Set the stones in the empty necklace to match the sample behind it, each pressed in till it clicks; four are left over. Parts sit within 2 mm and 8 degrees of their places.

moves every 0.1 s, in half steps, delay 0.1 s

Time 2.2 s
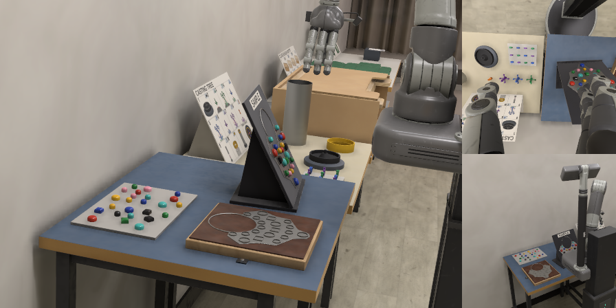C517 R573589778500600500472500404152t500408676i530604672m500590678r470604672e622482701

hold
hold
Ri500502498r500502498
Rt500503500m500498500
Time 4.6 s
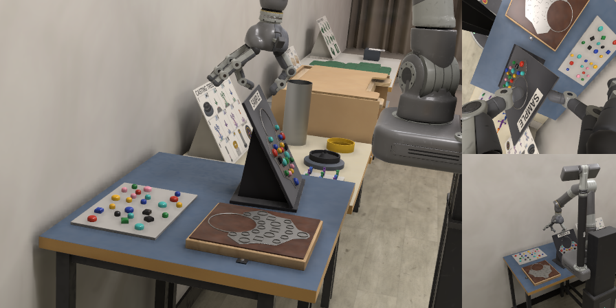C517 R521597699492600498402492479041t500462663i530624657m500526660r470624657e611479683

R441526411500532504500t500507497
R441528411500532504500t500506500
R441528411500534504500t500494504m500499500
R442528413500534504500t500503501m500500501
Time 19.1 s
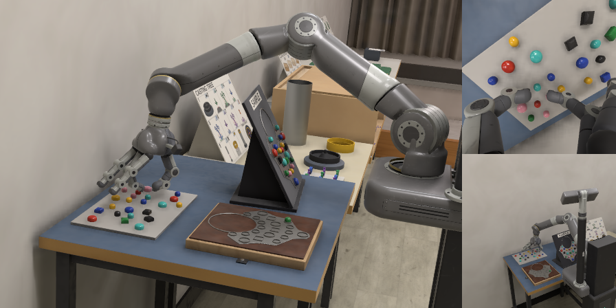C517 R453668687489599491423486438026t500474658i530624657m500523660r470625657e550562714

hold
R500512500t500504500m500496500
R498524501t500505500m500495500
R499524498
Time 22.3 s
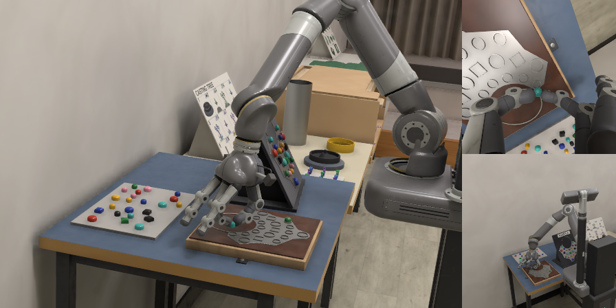C517 R509663626489599492423486438008t500482658i530611668m500513660r470611667e568531689

R502512499
hold
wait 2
R501500502t500505498m500492496
R501504502t500509495i500498501m500486492r500497502
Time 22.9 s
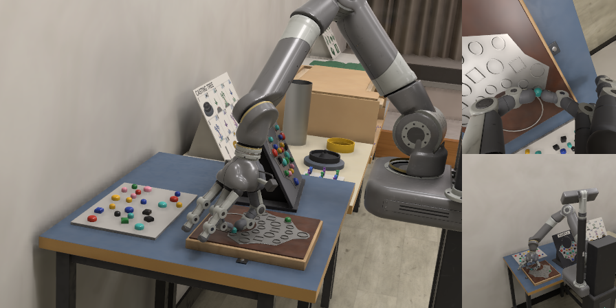C517 R510665625489599491423486438008t500482658i530611668m500513660r470611667e566532688

R500508500t500512493i500495503m500481488r500493504
R500512500i500492505r500492505
R500514500504500495500t500512493i500492505m500480488r500492505
R500520500507500492500i500493504r500492504
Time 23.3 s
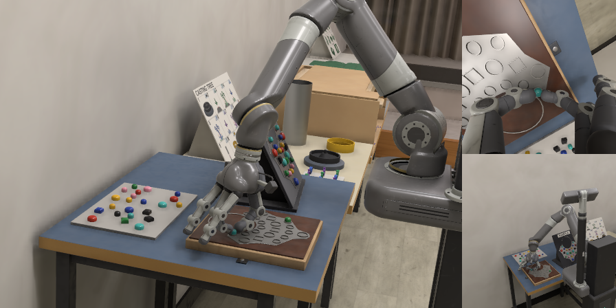C517 R510666625489599491423486438008t500482658i530606671m500513660r470606671e565533688

R500520500505500493500i500495502r500493503
R500518500
Ri500496502m500480489r500496502
hold
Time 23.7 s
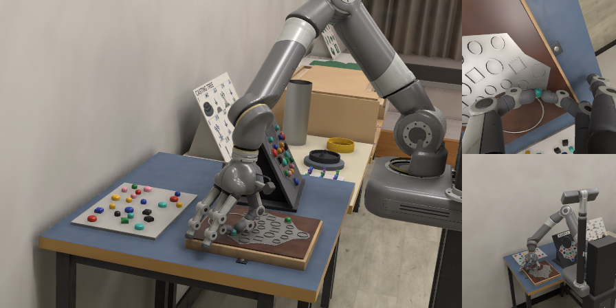C517 R510667625493600494422491438008t500482657i530598675m500513659r470599674e563534687

R500516500t500509496i500498501m500485493r500497502
R500506500t500503499i500501499m500494498r500499500
R499492503t500499500i500502499m500501500r500500499
R485476514t500498500i500502499m500502500
R466462531t500496500m500504500r500501500
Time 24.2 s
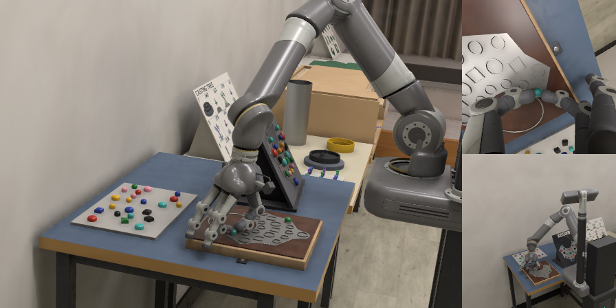C517 R510667625493600495422491438008t500481658i530597675m500513660r470599674e564534687

R447466550498500501500t500492500i500508496m500509500r500508497e505504536
R431474563t500495500i500516490m500508500r500512493e497514542
R426482570i500518489m500506500r500516490e489520539
R424488571499502503500t500499500i500516489r500515489
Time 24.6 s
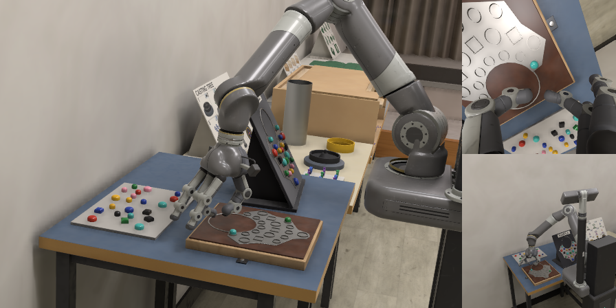C517 R499659635492600494422490438022t500476657i530605671m500521660r470606671e565535694

R423494569i500511491r500511492
R424496571499500503500i500507494r500508494
R423498569i500505496r500505496
R424502571
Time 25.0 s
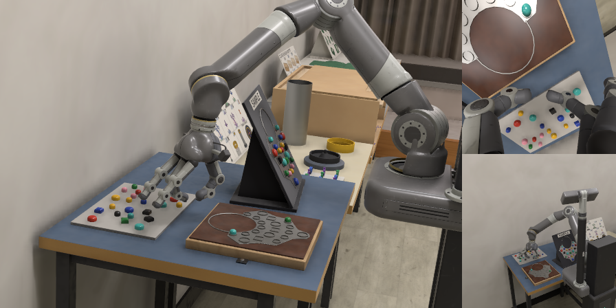C517 R482657651491599493422489438025t500475657i530622659m500523660r470622659e561540701

R423506569499500503500e472544528
R426512570r500504497e470548529
R427518569499500503500
R432522560r500503497
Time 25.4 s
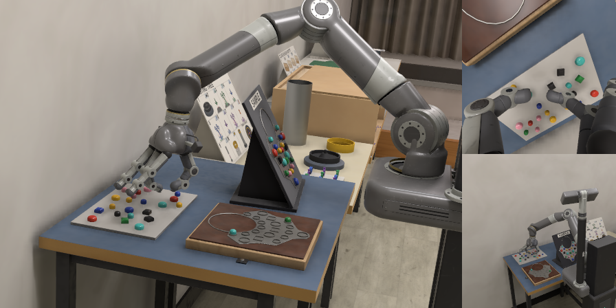C517 R465659666491599492423488438025t500474657i530625657m500523660r470622660e555550707

R445530546
R462532535499502503500
R479528520
R491520509
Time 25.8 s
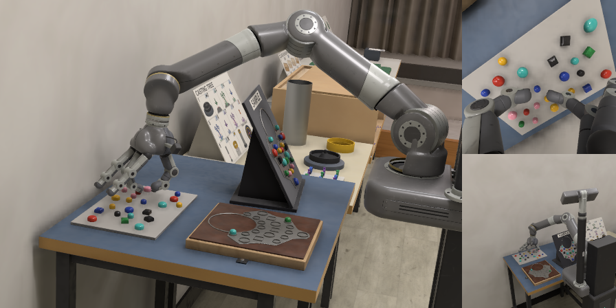C517 R453665677490599491422487438025t500474657i530625657m500523660r470625657e548560709

R496510502
hold
hold
hold
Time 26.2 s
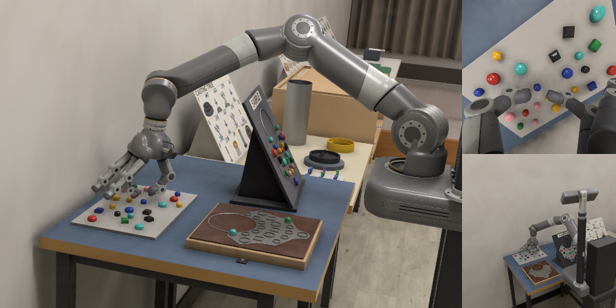C517 R451668678489599491422486439025t500474657i530625657m500523660r470625657e547562710

R500512500t500504500m500496500
R499524498t500505500m500495500
R499524498m500495500
R500514500t500503500m500495500
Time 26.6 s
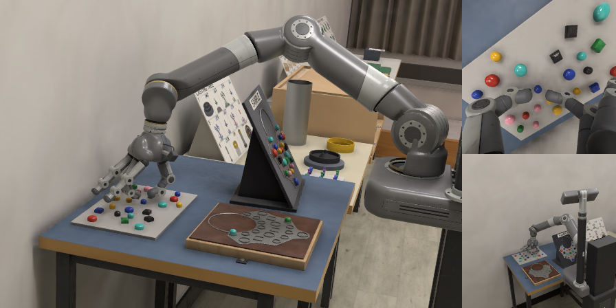C517 R452670678489599491422486439020t500477657i530625657m500520660r470625657e546563710

Rt500503500m500495500
R500502500t500503500m500495500
Rt500504500m500495500
Rt500504500m500495500
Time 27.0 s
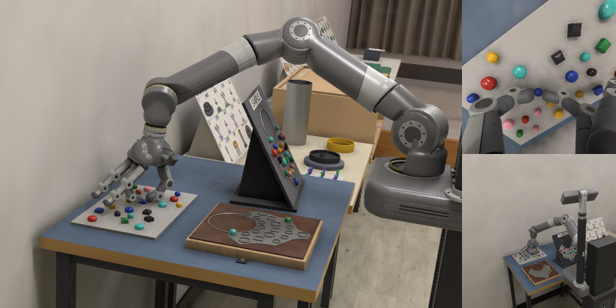C517 R451672678489599491422486439011t500480658i530625657m500515660r470625657e546564710

Rt500499500m500499500
Rt500501499i500498502m500497498r500496503
R500500500i500496504r500493506
R503488501t500503499i500494505m500496498r500493506
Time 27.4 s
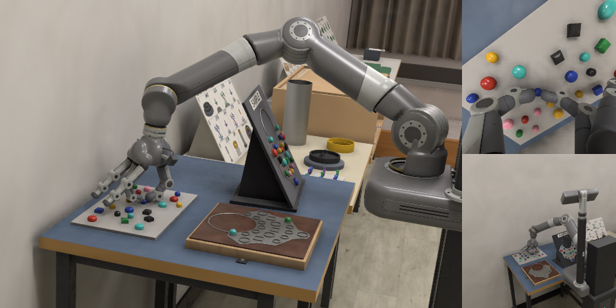C517 R451672678489599491422486439008t500481658i530624657m500513661r470624658e546564710

R504474500i500495504r500494505
R520462494i500496503r500493505
R540458486t500502499i500495503r500494504
R565460478i500495503e546444510
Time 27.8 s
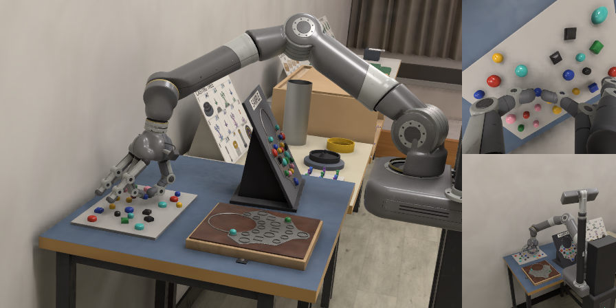C517 R453667678489599491422486439008t500482658i530618663m500513661r470615664e548560710

R584466470i500495504r500498502e555438510
R594474468e558438504
R595482467e557442498
R596488468e555446494
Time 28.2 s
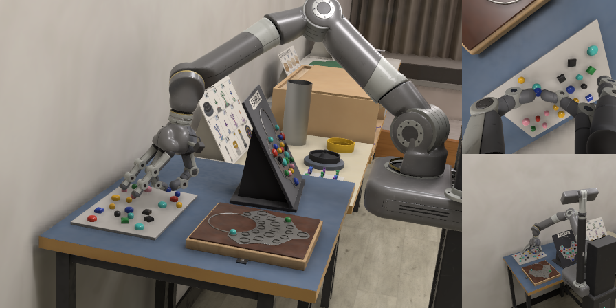C517 R470660672488599491422485439008t500482658i530612667m500513661r470612667e560547711

R595490467i500501499r500501499e554450490
R597494466e553452489
R598500467e553456484
R596502468i500499501r500498501e551460481
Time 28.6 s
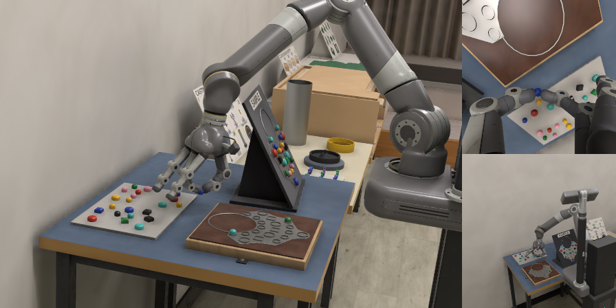C517 R491658664488599491422486439008t500482658i530612667m500513661r470612667e572535709

R595504467e549464477
R594510468e544466475
R588516470i500501499e538472474
R570520475e525482478
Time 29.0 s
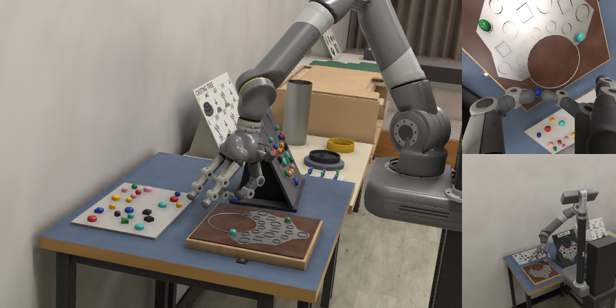C517 R513659657488599491422486439008t500482658i530611668m500513661r470610668e584526703

R552522482e511492486
R530522489i500499500e495500494
R512520496
R502512499
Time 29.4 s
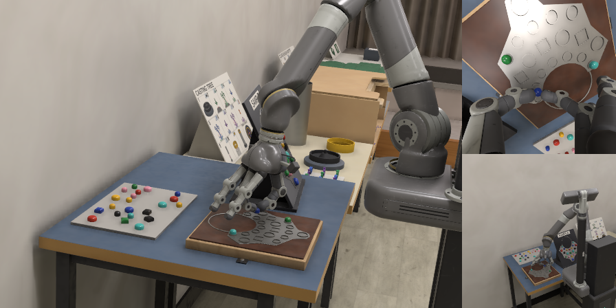C517 R525664653489599491422486439008t500482658i530612667m500513661r470610668e587523699

R500504500
hold
hold
R498502501t500503498m500494497r500501499
